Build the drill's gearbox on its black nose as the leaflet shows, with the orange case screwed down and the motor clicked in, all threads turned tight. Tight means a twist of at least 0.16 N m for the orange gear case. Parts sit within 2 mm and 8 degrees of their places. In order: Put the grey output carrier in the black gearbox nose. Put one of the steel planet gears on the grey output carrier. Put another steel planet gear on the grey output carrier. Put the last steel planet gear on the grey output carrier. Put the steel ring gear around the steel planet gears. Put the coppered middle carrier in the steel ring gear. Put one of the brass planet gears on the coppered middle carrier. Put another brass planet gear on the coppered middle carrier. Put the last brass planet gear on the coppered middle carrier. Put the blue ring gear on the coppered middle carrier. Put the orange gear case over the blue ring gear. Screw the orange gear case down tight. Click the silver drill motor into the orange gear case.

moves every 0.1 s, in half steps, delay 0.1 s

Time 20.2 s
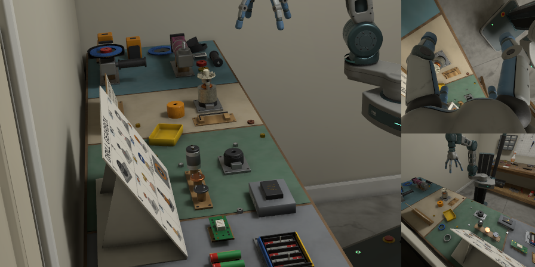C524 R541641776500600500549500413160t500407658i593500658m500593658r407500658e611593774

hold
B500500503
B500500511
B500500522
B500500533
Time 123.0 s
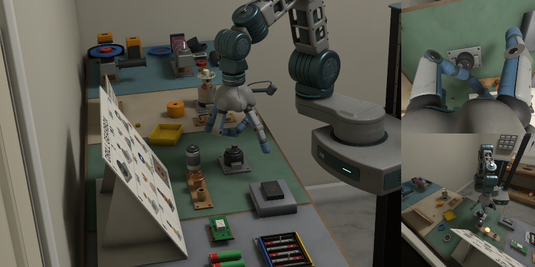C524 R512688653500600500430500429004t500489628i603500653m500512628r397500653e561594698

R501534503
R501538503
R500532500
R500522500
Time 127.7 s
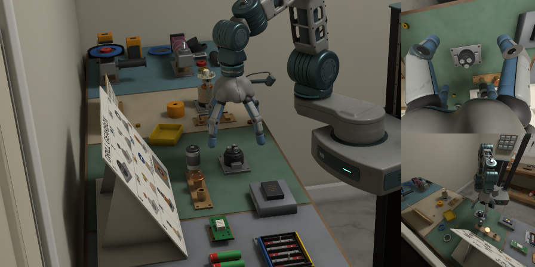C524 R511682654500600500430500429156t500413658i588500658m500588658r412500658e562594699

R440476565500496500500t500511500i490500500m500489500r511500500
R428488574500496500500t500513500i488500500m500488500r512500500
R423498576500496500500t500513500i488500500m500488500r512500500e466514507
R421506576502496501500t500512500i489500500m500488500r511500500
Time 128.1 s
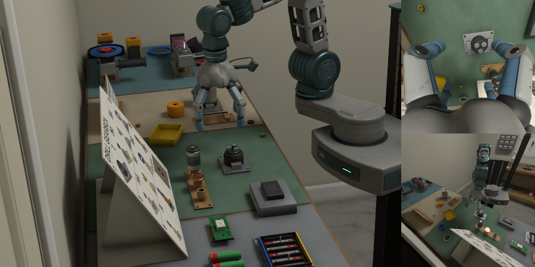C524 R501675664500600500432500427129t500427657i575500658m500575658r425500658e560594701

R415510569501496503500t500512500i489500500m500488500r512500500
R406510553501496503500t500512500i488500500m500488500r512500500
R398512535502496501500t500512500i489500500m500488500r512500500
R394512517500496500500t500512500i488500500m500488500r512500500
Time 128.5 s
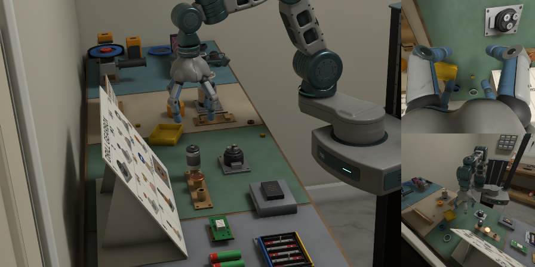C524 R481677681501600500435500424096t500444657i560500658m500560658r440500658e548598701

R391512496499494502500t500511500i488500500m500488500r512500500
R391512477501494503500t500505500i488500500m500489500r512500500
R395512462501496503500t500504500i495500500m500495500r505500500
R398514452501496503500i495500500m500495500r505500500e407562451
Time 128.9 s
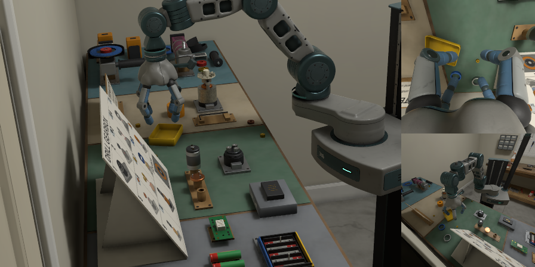C524 R458679682501600500438500422070t500457658i547500658m500546658r454500658e528607696

R403518452501496503500t500505499i494500498m500494498r506500498
R409526452501496503500t500501500i499500500m500499500r501500500
R424536457501496503500t500499500i499500500m500499500r501500500
R446546468499496502500
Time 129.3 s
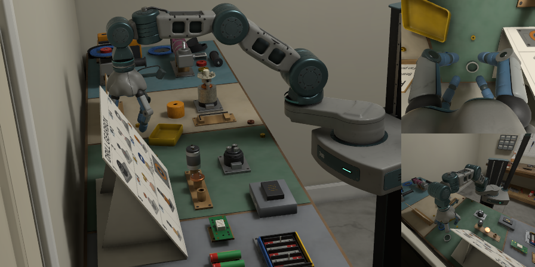C524 R438683673501600500440501420061t500460657i541500657m500540657r460500657e508621685

R469548480
R486540491
R496526494
R499514497
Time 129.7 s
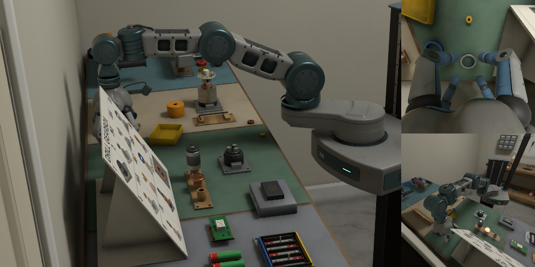C524 R430692668501600500442501419064t500458657i542500658m500541657r459500657e501629680

hold
R501502498
hold
hold
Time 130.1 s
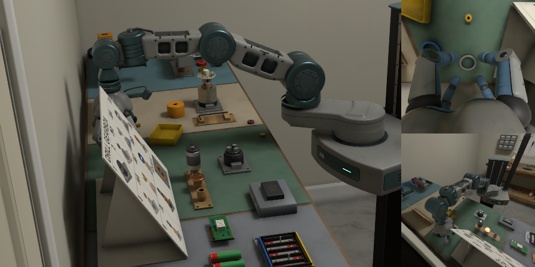C524 R430694668500600500442500419064t500458657i542500658m500541657r459500657e501629680

hold
R496518499
R492536499
R494544500
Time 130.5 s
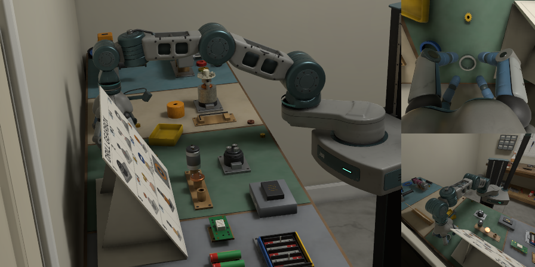C524 R430695668500600500442500419064t500458657i542500658m500541657r459500657e501630680

R497538501
R502528501
R500518500
R499508497
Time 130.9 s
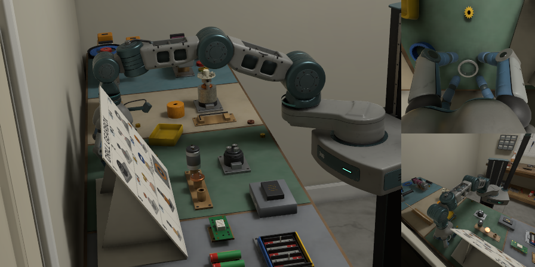C524 R429704668500600500442500419064t500458657i542500658m500541657r459500657e500633680

R500502500
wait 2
R500500500t500505500i495500500m500495500r505500500
hold
Rt500505500i495500500m500495500r505500500
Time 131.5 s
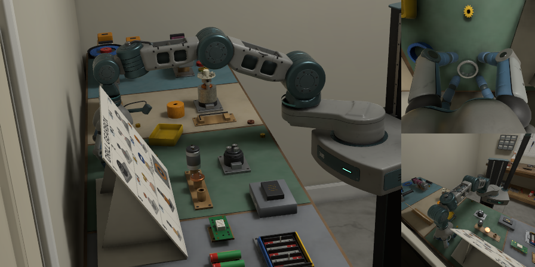C524 R429705668500600500442500419062t500459657i541500658m500540657r459500657e500633680

Rt500505500i495500500m500495500r505500500
Rt500505500i495500500m500495500r505500500
Rt500505500i495500500m500495500r505500500
Rt500505500i495500500m500495500r505500500
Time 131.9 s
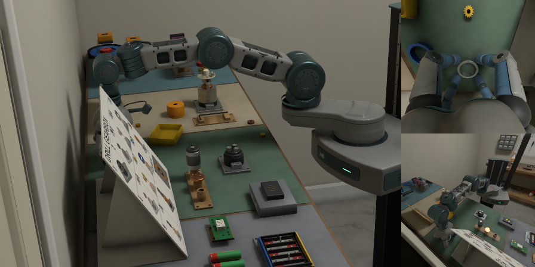C524 R429704668500600500442500419051t500465657i536500658m500535657r464500658e500633680

Rt500499500i495500500m500495500r505500500
Rt500499500i495500500m500500499r506500500
Rt500503499i497500499m500496499r504500499
Rt500507498i492500497m500492497r509500497
R500502500500500500500t500510496i487500494m500487495r513500494
R500492500t500509497m500487495r514500494
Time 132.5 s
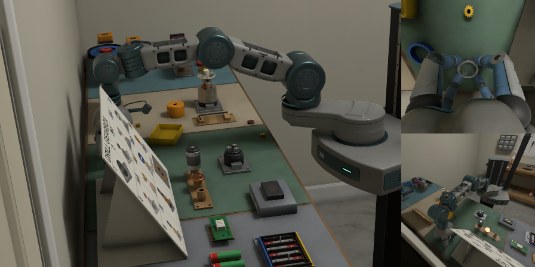C524 R429704668500600500442500419043t500469657i531500658m500531657r468500658e500633680

R502476501
R510456502
R528442504r512500495
R552440510
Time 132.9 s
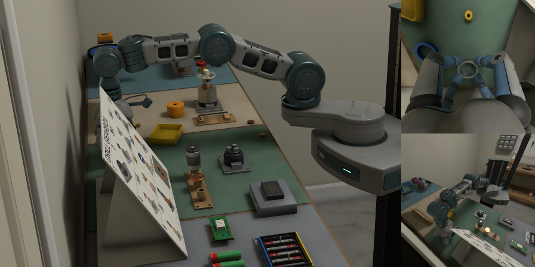C524 R430698668500600500442500419042t500469657i530500657m500531657r469500657e501630680

R576448515
R591460518
R598472517
R601480514501502498500
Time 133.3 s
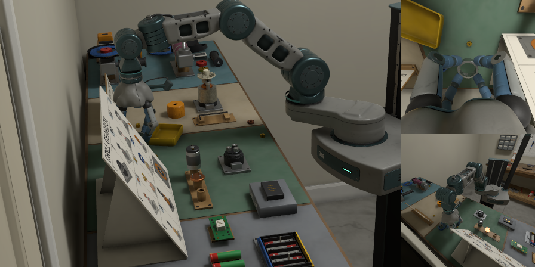C524 R444689671499600500442500419042t500469657i530500657m500530657r469500657e514616687

R604484508
R604484500e587458530
R603484491
R602482482
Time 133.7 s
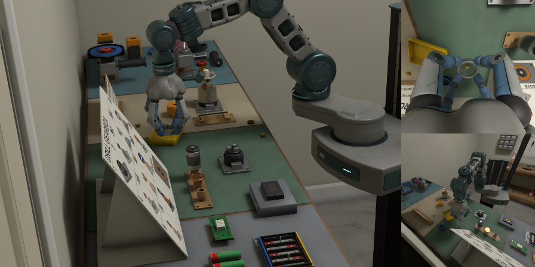C524 R469685673499600501441500419042t500469657i530500657m500530657r469500657e534604693

R598484470
R595484460499502497500
R593484455
R588488451
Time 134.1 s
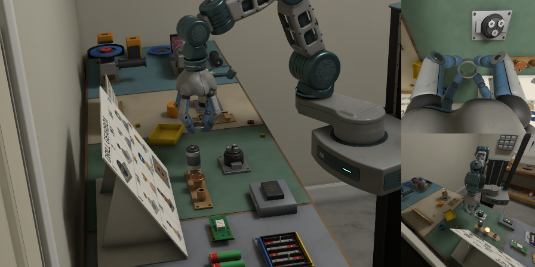C524 R489681667499600500440500420042t500469657i530500657m500530657r469500657e550597697

R584492450
R571498456
R557510465
R538520478
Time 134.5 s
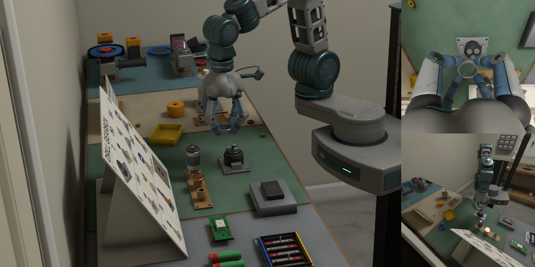C524 R506680657499600500440500420042t500469657i530500657m500530657r469500657e561594699

R517526489
R503522497
R501512498
R500504500i488501496m500487495r512501496
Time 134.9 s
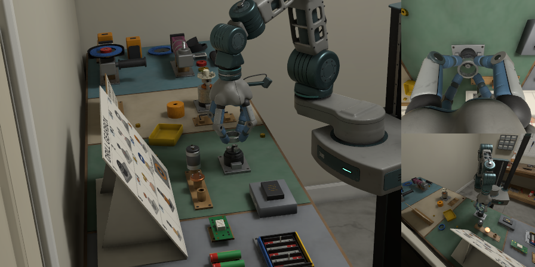C524 R510685655500600500440500420042t500469657i530500657m500530657r469500657e561594699

R500502500
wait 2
Ri488501496r512501496
Ri488501496r512501496
Ri488501496r512501496
R500506500i488501496r512501496
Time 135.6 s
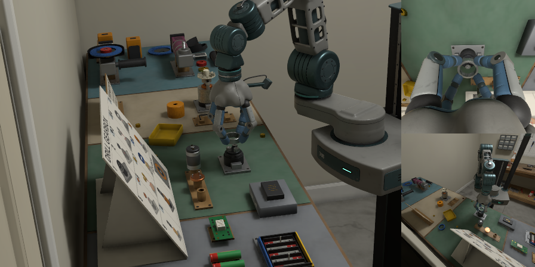C524 R510686655500600500440500420042t500469657i530500657m500530657r469500657e561594698

R500520500i488501496r512501496
R502526501i488501495r512501495
R500522500i488501495r512501495
R501516503i488501495r512501495
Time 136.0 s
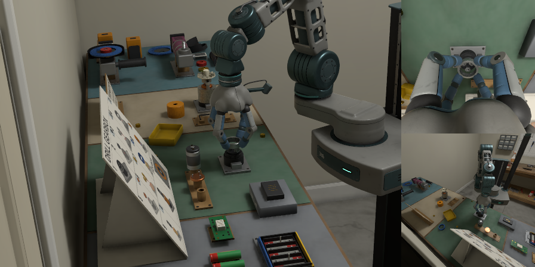C524 R510690655500600500440500420042t500469657i530500658m500530657r469500657e560594698

R500512500i488502496m500486495r512502496
R500510500i489502496r512502496
R500510500i489502496r512502496
R500510500i488502496r512502496
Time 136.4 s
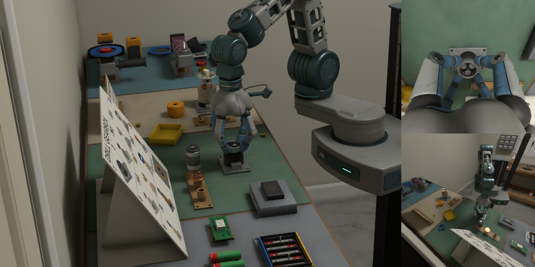C524 R510692655500600500440500420042t500469657i530500657m500530657r469500657e559595697

R500510500i488502496r512502496
R500508500i488502496r512502496
Ri488502495r512502496
R500502500i489502495r512502496
Ri489502496r512502496
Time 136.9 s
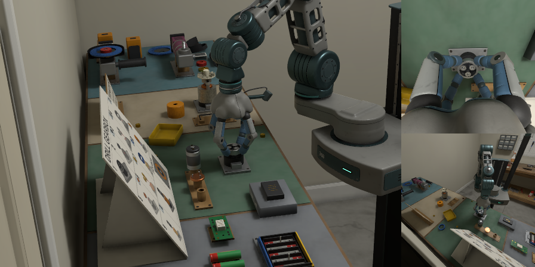C524 R510694655500600500440500420043t500469657i531500657m500531657r468500658e558595696

Ri489502496r512502496
Rt500504499i494501498m500493498r506501498
Rt500499500i499500500m500499500r499500500
Rt500498500i502500500m500502500r498500500
Rt500496500i504500500m500504500r496500500
Rt500495500i506500500m500506500r495500500
Rt500495500i506500500
Rt500497500i504500500
Rt500499500
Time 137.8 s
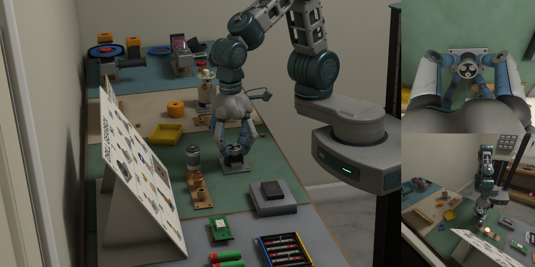C524 R510694655500600500440500420054t500463657i536500658m500536658r463500658e558595696

R499490497
R497474497
R490460486
R476448468
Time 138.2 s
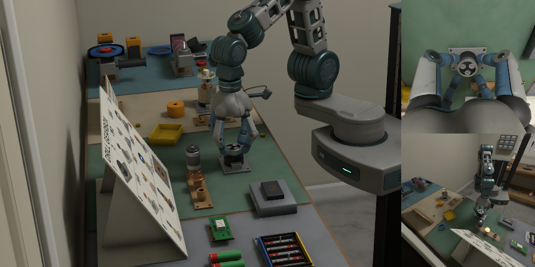C524 R510692655500600500440500420056t500462657i538500658m500537658r462500658e559594697

R460444447
R447446434500498500500
R442450426
R441452423e445520442
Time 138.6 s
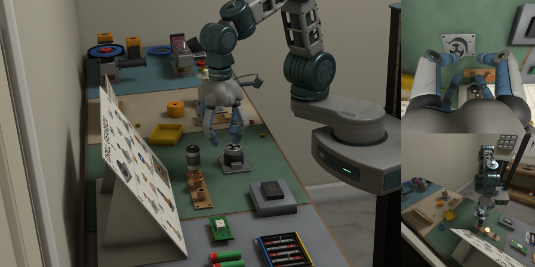C524 R502680645500600500440500420056t500462657i538500658m500537658r462500658e554595691

R441466421e443526439
R443486424
R452514438499498502500
R469542461
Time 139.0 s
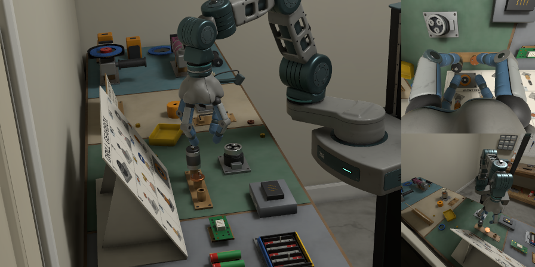C524 R490673629501600500441500420056t500462657i538500658m500537658r462500658e542600678

R487550484
R497542497
R500528500
R500514500
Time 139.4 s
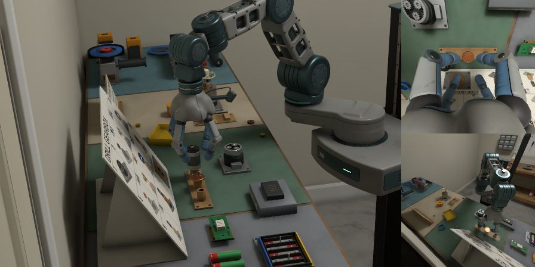C524 R486682624500600500441500419056t500462657i538500658m500537658r462500658e537603672

R500506500500500500500
hold
hold
hold
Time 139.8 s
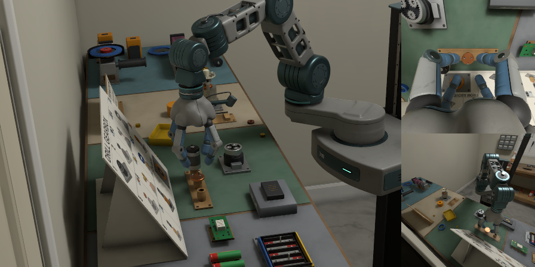C524 R486684623500600500441500419056t500462657i538500658m500537658r462500658e537603672

R501516503
R502534501
R502544501
R500546500
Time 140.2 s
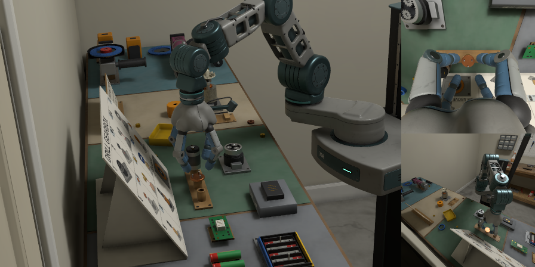C524 R486688624500600500441500419056t500462657i538500658m500537658r462500658e536604672

R500542500
R500534500
R500524500
R500514500
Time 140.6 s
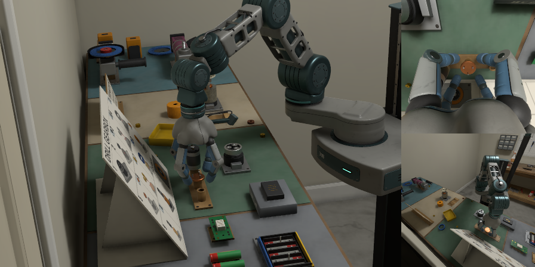C524 R486697624500600500441500419056t500462657i538500658m500537658r462500658e535606670

R500506500
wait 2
Rt500505500i495500500m500495500r506500500
hold
Ri495500500m500495500r506500500
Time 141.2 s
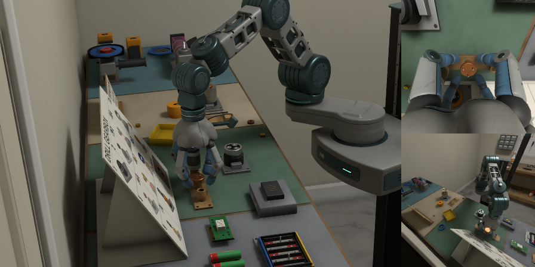C524 R486698624500600500441500419055t500463657i537500658m500537658r463500658e534606670

Rt500505500i495500500m500495500r506500500
Rt500505500i495500500m500495500r506500500
Ri495500500m500495500r506500500
Rt500505500i495500500m500495500r506500500
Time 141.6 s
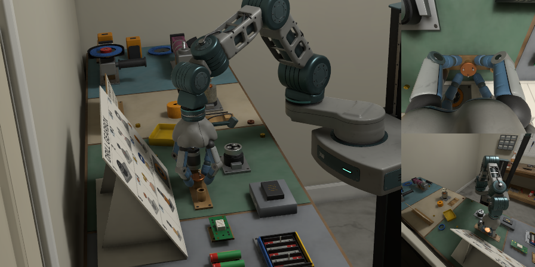C524 R486698624500600500441500419043t500469657i532500658m500531658r470500658e534606670

Rt500505500i495500500m500495500r506500500
Rt500505500i499500500m500495500r501500500
Rt500501499i496500498m500496498r504500498
Rt500504497i491500496m500492496r509500495
Rt500507497i487500495m500487494r514500494
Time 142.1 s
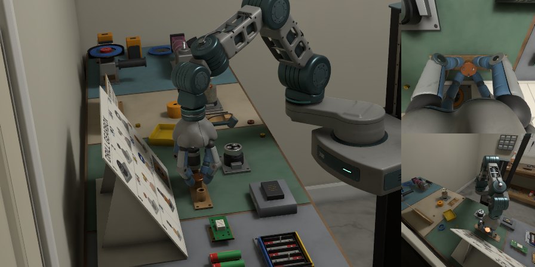C524 R486698624500600500441500419034t500474658i528500658m500527658r474500658e534606670

R500490500t500508497i487500495r514500494
R500474500
R503450499
R509430499
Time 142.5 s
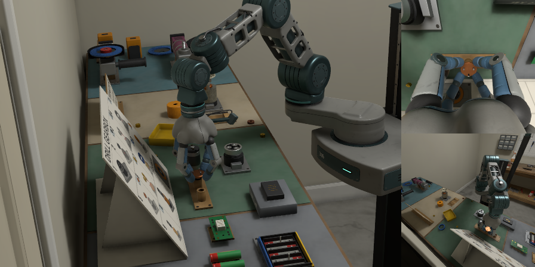C524 R486695624500600500441500419032t500475657i527500657m500526657r476500657e535605671

R526422499
R555426496
R583444494
R600470494
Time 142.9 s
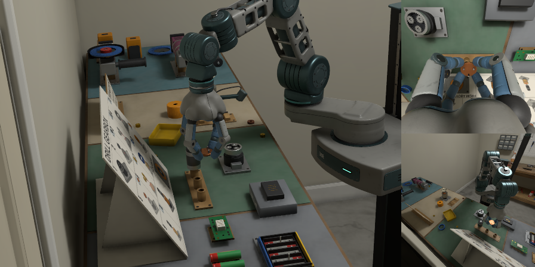C524 R494679623499600500441499419032t500475657i527500657m500526657r476500657e541600674

R602490507
R595500530
R567504561
R525504588
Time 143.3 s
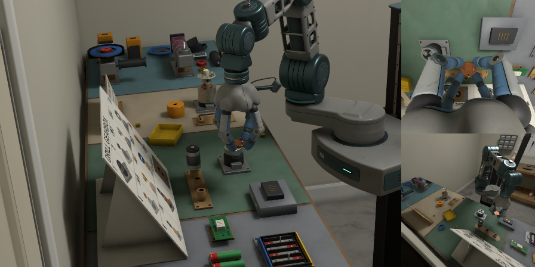C524 R515677627499600500441499419032t500475657i527500657m500526657r476500657e553595683

R491504601
R475506599
R471512585
R475520568
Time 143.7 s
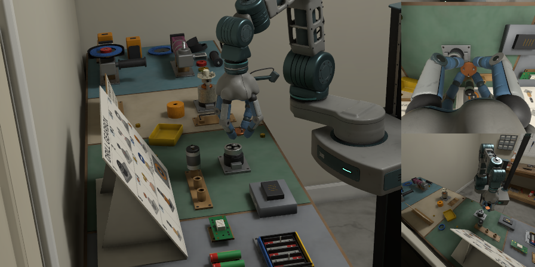C524 R513678648500600499441499419032t500475657i527500657m500526657r476500657e561593697

R484526545
R493530519
R499524504
R501514498
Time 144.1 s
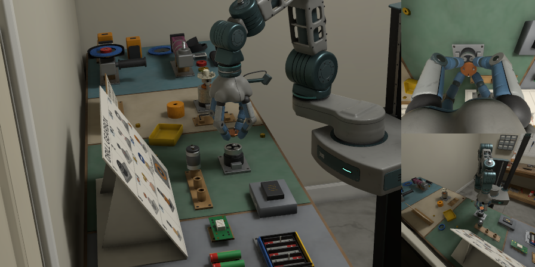C524 R510683655500600500441500419032t500475657i527500657m500526657r476500657e562593699

R500506500
hold
hold
hold
R499512502i486500494m501488495r512500495
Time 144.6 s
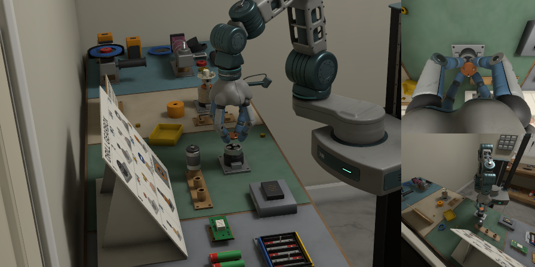C524 R510685655500600500441500419032t500475657i527500657m500526657r476500657e561594699

R497526501
R497526501
R500518500
R502514501
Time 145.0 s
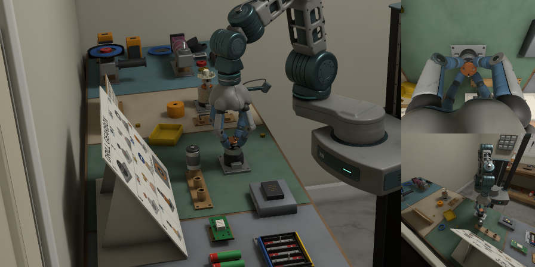C524 R509688655500600500441500419032t500475657i527500657m500526657r476500657e560594697

R500512500
Rm501488494
Rm501488494
Ri487500495m501488495
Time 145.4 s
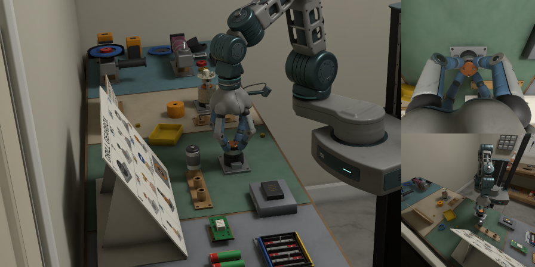C524 R509691656500600500441500419032t500475657i527500657m500526657r476500657e559594697

Rm501488495
Rt500505498i490500496m501491497r509500497
Rt500502499i497500499m500497499r503500499
Rt500499500i501500500m500501500r499500500
Rt500497500i503500500m500503500r497500500
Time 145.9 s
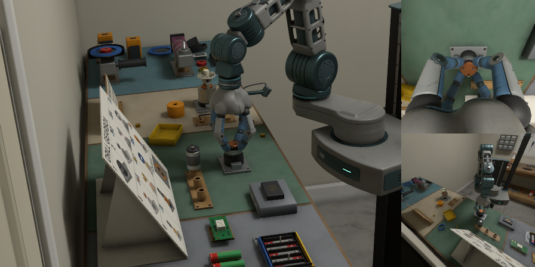C524 R509691656500600500441500419033t500475657i527500657m500526657r475500658e559594697

R500502500t500495500i505500500m500505500r495500500
hold
R500500500i502500500m500502500
Rm500501500r497500500
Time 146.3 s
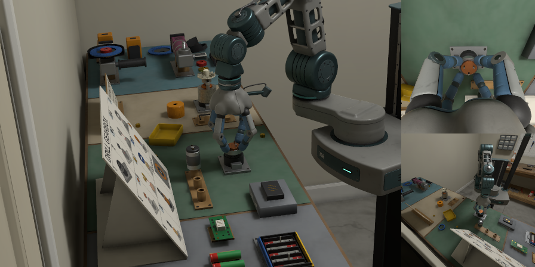C524 R509692656500600500441500419043t500469657i532500658m500531657r471500658e559594697

R500496500t500499501m500501500
R499484502
R494470506t500499500r499500500
R476468525
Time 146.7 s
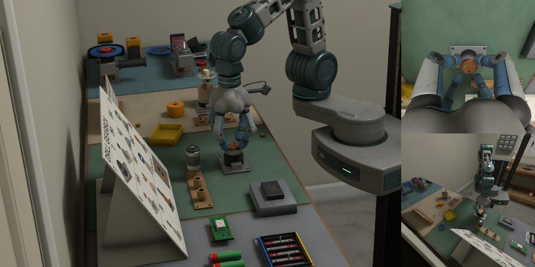C524 R509690656500600500441500419045t500468658i532500658m500532657r468500658e560594697

R456474546
R439480563500502500500e484512513
R432486571
R432492575
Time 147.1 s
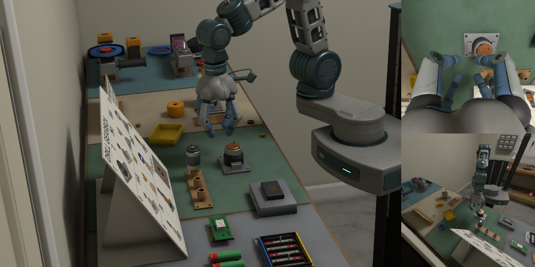C524 R499684666500600500441500420045t500468657i532500658m500532657r468500658e559595700

R428496574502502501500
R427498573
R428496576
R428496576
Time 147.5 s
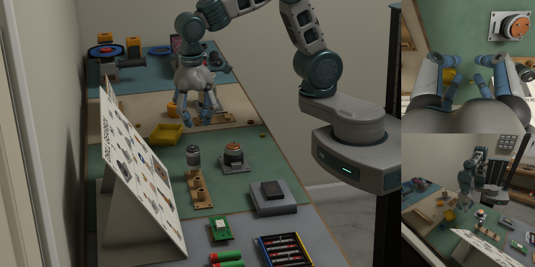C524 R483683682501600500440500420045t500468657i532500658m500532657r468500658e551597702

R428498574
R428498574501502503500
R428498574
R428498574
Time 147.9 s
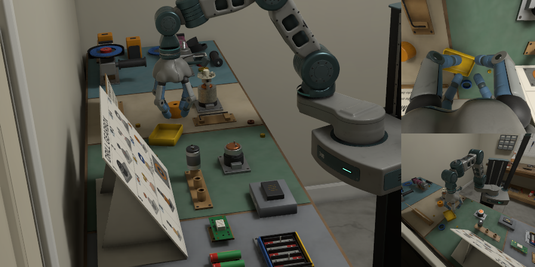C524 R468682698500600500440500420045t500468657i532500658m500532657r468500658e540602704

R427500573500502500500
R427500573
R428502574e432554522
R432504571501502503500e432560522
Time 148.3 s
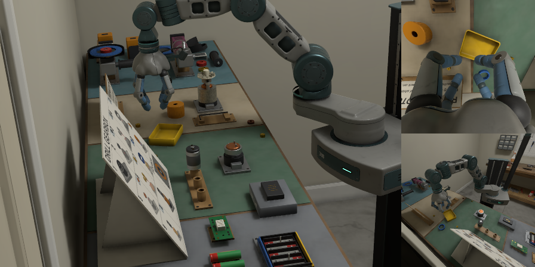C524 R452682714501600500439500421045t500468657i532500658m500532657r468500658e525610708

R438506565
R447512551
R458520538
R477526522
